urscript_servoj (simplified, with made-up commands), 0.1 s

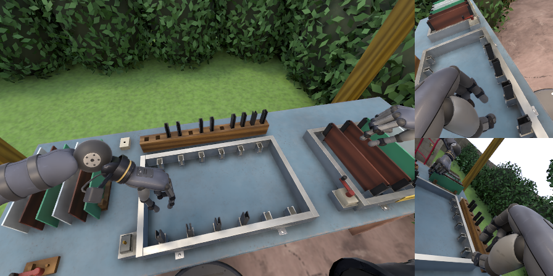R joints -3 62 33 76 123 -104 -76, 386 -501 275, 18 46 -87, 32 81 50, 10, tips 15 29 125, 15 64 126, 6 44 74, -10 40 66, -21 39 60. L joints 64 56 -84 123 102 -53 -22, 322 87 157, -33 -8 -94, -12 99 -4, 10, tips 15 -29 124, 15 -65 125, 6 -45 69, -10 -41 63, -22 -40 56. Torso joints 753. Base. Camera 126 -10 661, 64 -9 -76, -13 -99 0
right: servoj([-0.0560, 1.0764, 0.5840, 1.3281, 2.1553, -1.8121, -1.3249])
right: rq_move(229)
right: set_thumb([0.015, 0.029, 0.125])
right: set_index([0.015, 0.064, 0.126])
right: set_middle([0.006, 0.044, 0.074])
right: set_ring([-0.010, 0.040, 0.066])
right: set_little([-0.021, 0.039, 0.060])
left: servoj([1.1182, 0.9691, -1.4733, 2.1429, 1.7798, -0.9232, -0.3831])
left: rq_move(227)
left: set_thumb([0.015, -0.029, 0.124])
left: set_index([0.015, -0.065, 0.125])
left: set_middle([0.006, -0.045, 0.069])
left: set_ring([-0.010, -0.041, 0.063])
left: set_little([-0.022, -0.040, 0.056])
set_torso([0.753])
set_base([0.000, 0.000, 0.0000])

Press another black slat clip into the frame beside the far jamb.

right: servoj([-0.0582, 1.0757, 0.5873, 1.3302, 2.1557, -1.8127, -1.3236])
right: rq_move(228)
right: set_index([0.015, 0.065, 0.126])
right: set_little([-0.021, 0.039, 0.059])
left: servoj([1.1524, 0.8636, -1.4461, 2.0290, 1.7487, -0.9455, -0.3946])
left: rq_move(230)
left: set_index([0.015, -0.064, 0.125])
left: set_middle([0.006, -0.042, 0.072])
left: set_ring([-0.010, -0.041, 0.064])
left: set_little([-0.021, -0.040, 0.058])
set_base([0.000, 0.000, 0.0002])
